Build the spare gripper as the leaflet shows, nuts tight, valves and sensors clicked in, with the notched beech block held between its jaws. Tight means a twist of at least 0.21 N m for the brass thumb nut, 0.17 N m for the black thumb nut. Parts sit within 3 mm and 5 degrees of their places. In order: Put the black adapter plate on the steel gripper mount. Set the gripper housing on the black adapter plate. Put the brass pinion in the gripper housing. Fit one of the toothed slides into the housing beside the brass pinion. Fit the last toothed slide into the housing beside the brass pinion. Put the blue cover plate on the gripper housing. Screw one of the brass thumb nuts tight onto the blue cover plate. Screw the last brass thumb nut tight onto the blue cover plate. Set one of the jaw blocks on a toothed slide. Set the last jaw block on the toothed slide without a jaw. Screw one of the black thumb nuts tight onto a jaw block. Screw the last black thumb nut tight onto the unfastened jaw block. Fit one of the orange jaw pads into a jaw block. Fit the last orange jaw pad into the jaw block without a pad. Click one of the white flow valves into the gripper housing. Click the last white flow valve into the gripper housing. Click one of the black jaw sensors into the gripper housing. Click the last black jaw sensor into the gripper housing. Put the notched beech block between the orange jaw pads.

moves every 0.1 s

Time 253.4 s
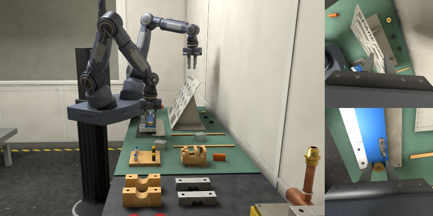C514 R482598562499600500600501497033e440477542 L544534652500600500588500452025e475460687

hold
hold
hold
hold
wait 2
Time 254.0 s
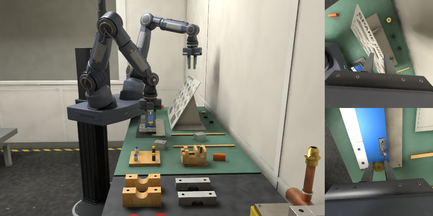C514 R482598562499600500600501497026e440477542 L544534652500600500588500452025e475460687

R499499500500523499500
R499499500500545499500
R499499500500557500500
R499499500500557500500
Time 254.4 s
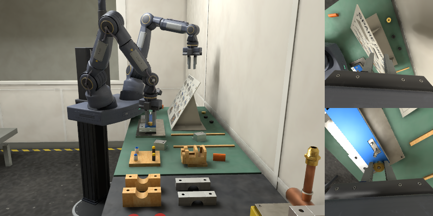C514 R482598562500600500586500449026e441475546 L544535652500600500588500452025e475460687

R499499501500556500500
R498499501500557500500
R498499501500557500500
R498499501500558501500
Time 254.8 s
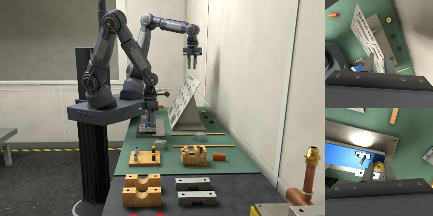C514 R483598562500600500524500403026e443472553 L544535652500600500588500452025e475460687

R498499502500557501500
R497499502500556501500
R497499503500556501500
R498499503500556501500e506498517
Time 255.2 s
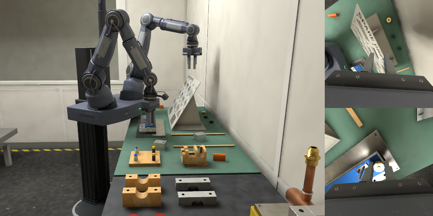C514 R483598562500600500447500415026e445470561 L544534652500600500588500452025e475460688

R498499503500558501500
R498499504500557500500
R498499504500557500500
R499499504501556501500
